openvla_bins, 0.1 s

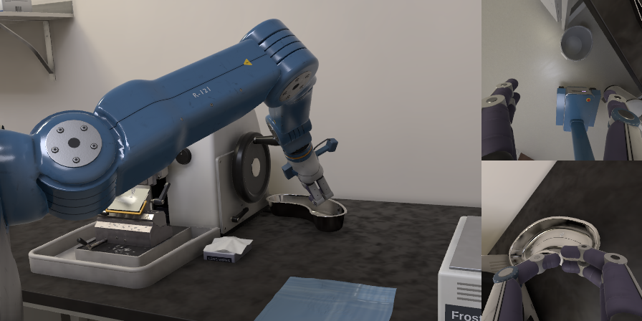R 167 78 1300, 31 64 70, 45 54 -71, 0, tips 0 -10 129, 12 7 130, -12 7 130. L -780 161 1087, 6 98 19, 95 -12 30, 126, tips 0 75 145, 12 -74 147, -12 -74 147. Camera 416, -6 -98 -19

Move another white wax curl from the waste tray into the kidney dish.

134 125 140 130 125 122 0 128 128 128 128 128 128 128 128 128 128 128 128 128 128 128 255 128 128 128 128 128 128 128 128 128
